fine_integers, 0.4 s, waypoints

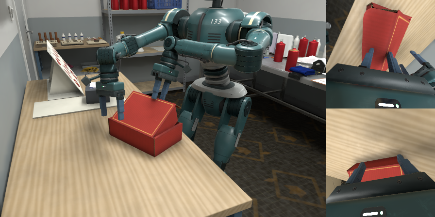R 615 -42 125, 10 16 -98, 1 -99 -16, 90. L 433 19 160, 40 -1 -92, 92 1 40, 38. Base. Camera 1114 659 517, -68 -61 -40, -67 74 1
61487,-4237,12460,-29809,-82,-1580,8972,43337,1941,16017,19850,20032,4010,3848,0,0,0

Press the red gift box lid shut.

59672,-753,7260,-29747,-139,-1539,8972,43340,1986,15882,19836,20013,4036,3826,-7,57,3
